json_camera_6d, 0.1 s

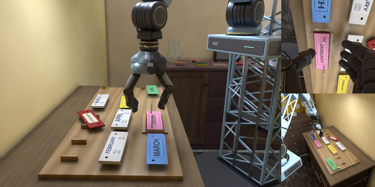R 25 32 796, -1 96 29, -100 -2 3, 65, tips 0 -45 176, 30 43 178, 0 43 178, -30 43 178. Base. Camera 367, 0 -96 -28
{"arm": {"position": [0.025, 0.032, 0.796], "rotation": [-0.033, 0.294, -0.955, -0.999, -0.015, 0.030], "gripper": 0.065, "thumb": [0.000, -0.045, 0.176], "index": [0.030, 0.043, 0.178], "middle": [0.000, 0.043, 0.178], "ring": [-0.030, 0.043, 0.178]}, "base": [0.000, 0.000, 0.000]}

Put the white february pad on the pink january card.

{"arm": {"position": [-0.002, 0.045, 0.752], "rotation": [-0.051, 0.294, -0.955, -0.999, -0.020, 0.047], "gripper": 0.066, "thumb": [0.000, -0.046, 0.176], "index": [0.030, 0.043, 0.178], "middle": [0.000, 0.043, 0.178], "ring": [-0.030, 0.043, 0.178]}, "base": [0.000, 0.000, 0.001]}
